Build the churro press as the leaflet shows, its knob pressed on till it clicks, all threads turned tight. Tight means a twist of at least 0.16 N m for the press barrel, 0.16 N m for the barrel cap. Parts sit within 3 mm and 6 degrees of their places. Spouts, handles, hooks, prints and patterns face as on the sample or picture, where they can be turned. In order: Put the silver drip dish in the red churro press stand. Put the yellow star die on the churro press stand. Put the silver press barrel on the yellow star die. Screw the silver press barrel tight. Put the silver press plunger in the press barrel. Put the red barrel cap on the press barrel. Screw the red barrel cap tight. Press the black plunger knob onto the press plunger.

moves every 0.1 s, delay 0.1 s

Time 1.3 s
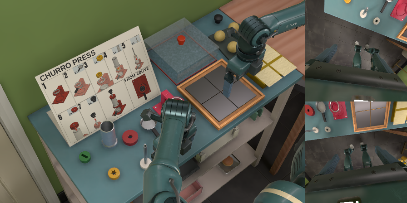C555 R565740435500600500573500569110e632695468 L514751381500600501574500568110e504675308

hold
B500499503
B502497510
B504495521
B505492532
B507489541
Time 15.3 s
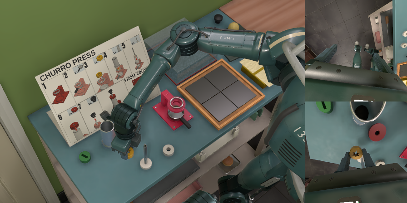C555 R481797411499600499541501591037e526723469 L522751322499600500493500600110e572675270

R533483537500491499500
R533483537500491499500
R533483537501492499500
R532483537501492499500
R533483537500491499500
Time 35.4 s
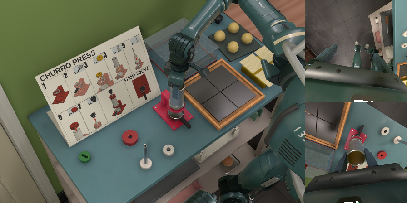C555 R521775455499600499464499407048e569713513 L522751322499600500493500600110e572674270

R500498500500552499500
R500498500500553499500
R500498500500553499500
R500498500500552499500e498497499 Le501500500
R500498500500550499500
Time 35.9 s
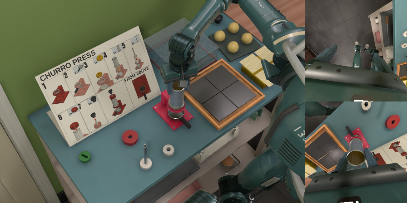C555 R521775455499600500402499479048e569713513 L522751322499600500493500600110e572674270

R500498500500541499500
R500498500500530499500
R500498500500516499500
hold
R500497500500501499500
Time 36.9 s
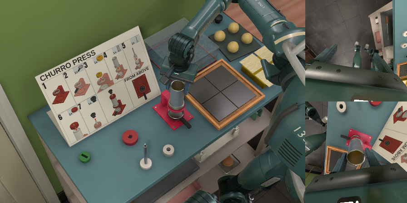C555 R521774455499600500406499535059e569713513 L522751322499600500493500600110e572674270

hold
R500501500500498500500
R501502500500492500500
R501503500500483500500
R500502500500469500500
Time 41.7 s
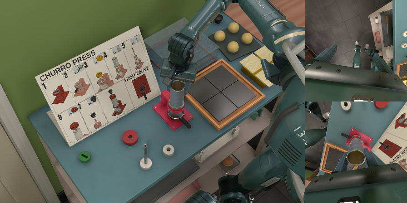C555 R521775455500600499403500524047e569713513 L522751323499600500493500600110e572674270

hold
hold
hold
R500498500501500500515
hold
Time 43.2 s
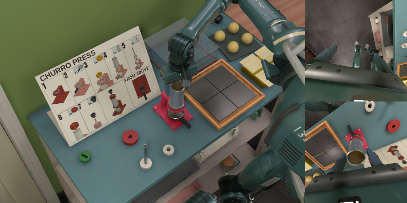C555 R521775455500600500412500452062e569713513 L522751322499600500493500600110e572674270

R500499500500451500500
R501500500500451500500
R500500500500463500500
R500500500500482500500
hold
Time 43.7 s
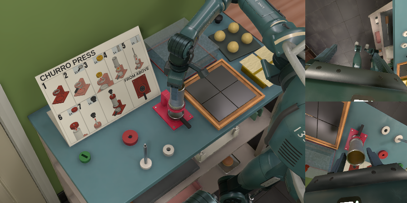C555 R521775455500600500473500404062e568713513 L522751322499600500493500600110e573674270

hold
hold
hold
R500501500
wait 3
R500500500500500500460
R500500500500500500460
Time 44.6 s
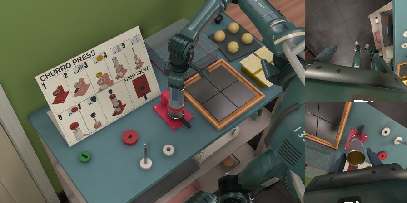C555 R521775455500600500474500403062e568713513 L522751322499600500493500600110e572674270

R500500500500500500460
R500500500500500500460
R500500500499500500490
R500500500500500500490
R500500500500511500490
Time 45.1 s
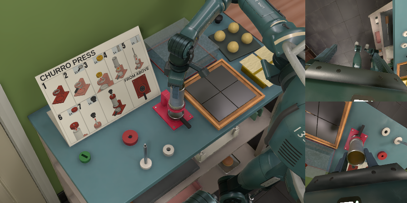C555 R521775455500600500474500403047e569713513 L522751322499600500493500600110e572674270

R500500500500531500500
R500500500500545500500e501498500
R500500500500549500500 Le500503498
R500500500500549500500
R500500500500549501500e502499499
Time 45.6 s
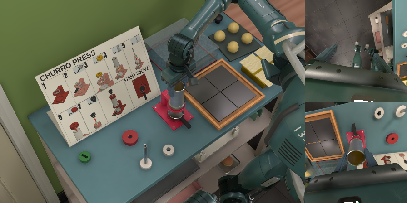C555 R521775455500600500419500441047e569713513 L522751322499600500493500600110e572674270

R500500500500549501500
R500500500501549501500
R500500500501539501500
R500499500501519501500
hold
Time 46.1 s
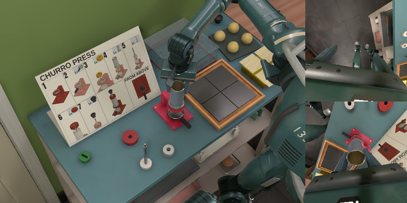C555 R521775455500600499402500517047e569713513 L522751323499600500493500600110e572675270

hold
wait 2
R500499500501504500500
R500499500501508500500
hold
hold
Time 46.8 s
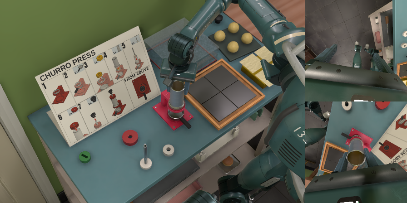C555 R521775455500600499403500524047e569713513 L522751323499600500493500600110e572675270

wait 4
R500498500
hold
hold
R500498500501505500500
R500498500501508500500
R500498500501509500500
hold
hold
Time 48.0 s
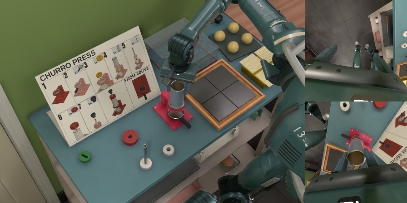C555 R521775455500600499404500527047e569713513 L522751322499600500493500600110e572675270

R500498501501506500515
hold
hold
hold
hold
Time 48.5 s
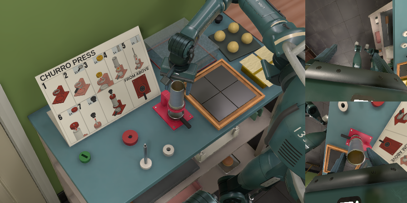C555 R521775455500600500405500532062e569713513 L522751322499600500493500600110e572675270

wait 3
R500501500
hold
R500501500
hold
hold
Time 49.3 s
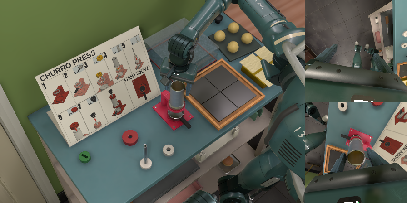C555 R521775455500600500405500532062e569713513 L522751322499600500493500600110e572675270

hold
R500486500500498500500
R499472497500495500500
R493467486500487500500e486487493
R486469473500477500500
R479480463500469500500
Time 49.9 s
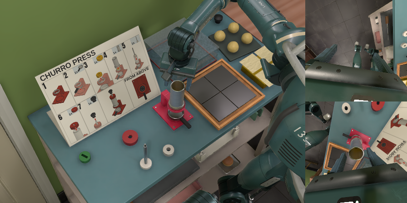C555 R520766453499600500403499523062e566710512 L522751323499600500493500600110e572675270

R476493456500465500500
R475502453500462500500
R475506453499461500500
R475508454499461500500
R475509454500462500500
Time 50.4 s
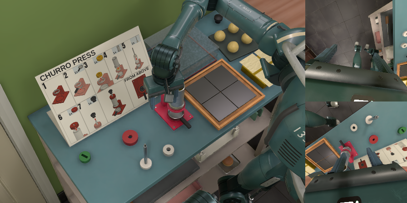C555 R507761430500600500410500457062e543707496 L522751322499600500493500600110e572675270

R476511455500466500500e470502457
R477514458499470501500e476503460
R484520471499479501500
R491523484500488501500
R496515494500495501500
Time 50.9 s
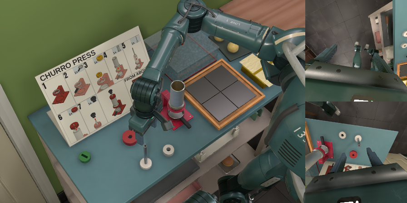C555 R495769407501600500449500414062e528709474 L522751322499600500493500600110e572675270

hold
hold
R500500501
hold
hold
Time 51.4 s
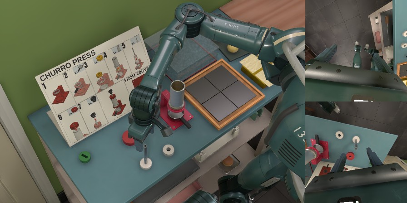C555 R494772405500600500453500412062e527711473 L522751322499600500493500600110e572675270

R500511500500500500472
R500523500
R500528500
R500527501
R500524500499500500500
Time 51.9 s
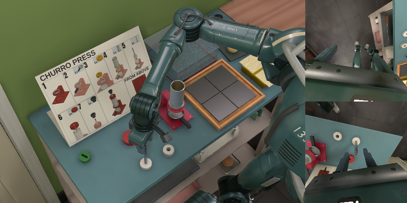C555 R494782405500600500453500412038e527715472 L522751322499600500493500600110e572675270

R500518500
R500510500
hold
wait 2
R500499500500500500466
hold
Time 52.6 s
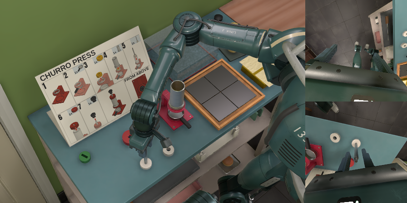C555 R494788405500600499453499412034e527719472 L522751322499600500493500600110e572675270

R500500500
hold
hold
hold
hold
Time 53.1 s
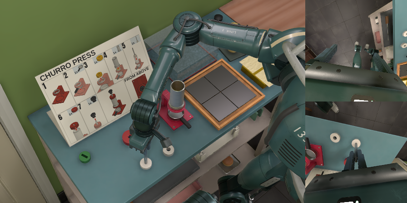C555 R494788405500600499453499412011e527719472 L522751322499600500493500600110e572675270

hold
R500489500
R500476500500498500500
R500463502500492500500
R502456504500485500500
R505453511500480500500
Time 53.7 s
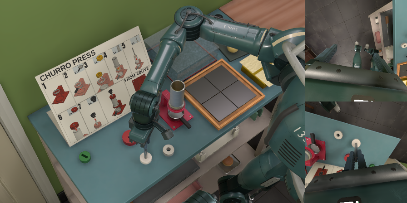C555 R494776406500600499461499408011e528715473 L522751322499600500493500600110e572675270

R509454517500476500500
R513458524501474500500
R516463530501472500500
R518468535500471499500
R520472538500470499500e525490531
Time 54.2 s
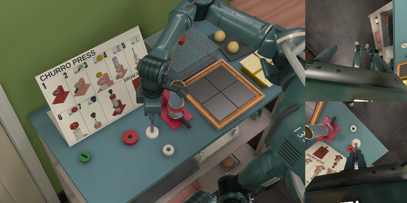C555 R501753419499600500508500400011e534705484 L522751322499600500493500600110e572675270

R521475539500470500500
R521475539500471500500
R521476539501472499500
R522477540501474499500
R522479540500477500500
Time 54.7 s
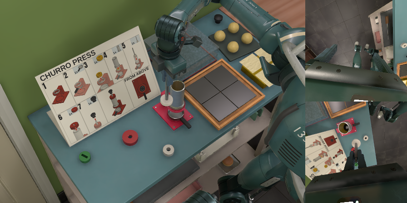C555 R513739440500600500559500420011e550702501 L522751322499600500493500600110e572675270

R520483538500480500500
R515497529500485499500
R509510518500491499500
R504510508
hold
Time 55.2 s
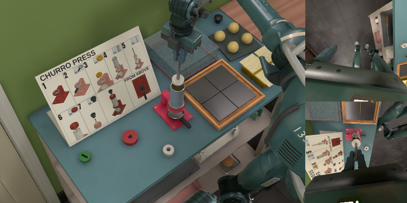C555 R521737456500600499580500439011e565705511 L522751322499600500493500600110e572675270

hold
hold
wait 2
R500505500
R500510500500499500500
R500512500
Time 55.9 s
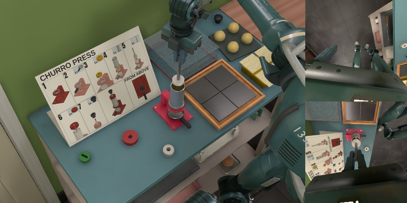C555 R521738456500600500579500439011e566706512 L522751322499600500493500600110e572675270

R500512500
R500512500
R500513500500499501500
R500518500
R501525500500500500500
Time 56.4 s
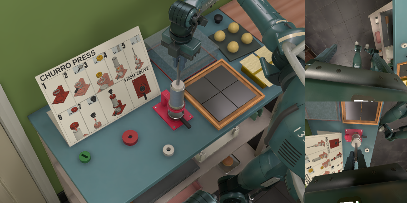C555 R521745456500600500580500441011e567708512 L522751322499600500493500600110e572675270

R500532500
R500534501
R501530501e504503501
R501525500
R500518500
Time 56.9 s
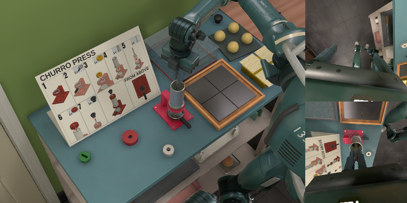C555 R521761456500600500580500440011e569712513 L522751322499600500493500600110e572675270

R500512500
R500506500
hold
R500504501
R500502500
R500501500
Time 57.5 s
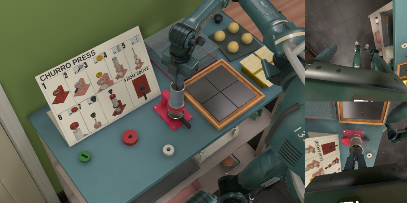C555 R521765455500600500580500440011e569712513 L522751322499600500493500600110e572674270

hold
hold
R500501500500500500518
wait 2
R500500500
hold
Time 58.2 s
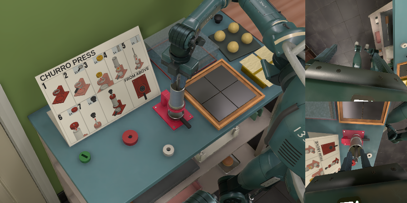C555 R521765455500600500580500440029e569712513 L522751322499600500493500600110e572674270

hold
R495494494500498500540
R490491485500495500540
R482501474500485500540
R476516466500474500536
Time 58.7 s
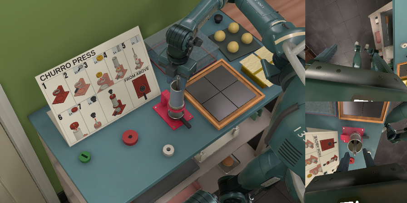C555 R518763451500600500584500446045e566712512 L522751322499600500493500600110e572674270

R471525465500466500500
R468527467500461500500
R464528474500458501500e468507473
R460529481499457501500
R457528488499458500500
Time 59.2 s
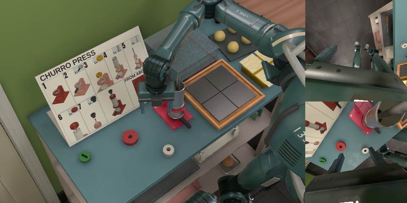C555 R500777434500600500599500513076e545715497 L522751322499600500493500600110e572675270

R457530493500461500500
R461534496500466501500
R469538498500472501500
R482537499500484501500
R492531500
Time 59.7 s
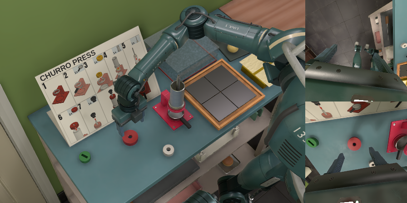C555 R481795430501600499573500569076e533723483 L522751322499600500493500600110e573675270

R498518501
R500506501
hold
hold
R500512500
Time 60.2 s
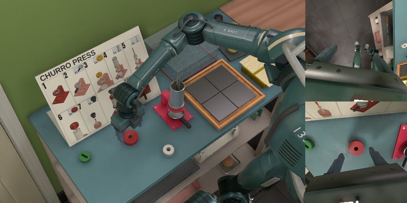C555 R480802430500600499572501570076e533727481 L522751322499600500493500600110e573675270

R500523500
R500524501
R500519501
R500510500
R500503499
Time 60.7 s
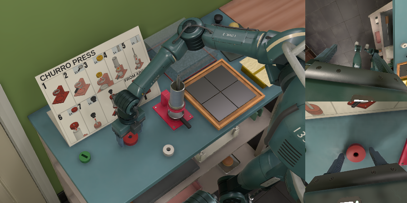C555 R480812431500600499572500569076e532732479 L522751322499600500493500600110e573675270

hold
hold
R500500500500500500460
R500500500500500500460
R500500500500500500460
R500500500500500500460
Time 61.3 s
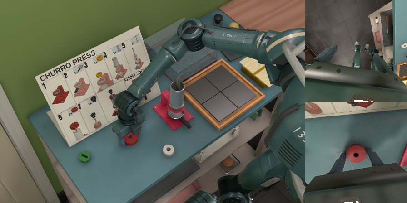C555 R480812430500600499572501569061e532732478 L522751322499600500493500600110e573675270

R500500500500500500490
R500500500500500500490
R500500500500500500490
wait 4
R500487500500499500500
R500474501500497500500
R501461501500491500500
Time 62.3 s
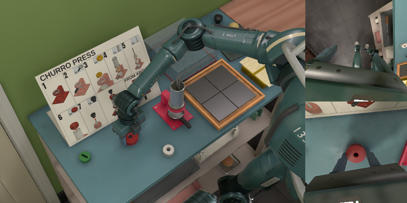C555 R480810430500600499572500570055e532731479 L522751322499600500493500600110e573675270

R504453503500484499500
R509449506500479499500e506474515
R514450508500476499500e511473520
R519452512500473500500
R524455515500472499500
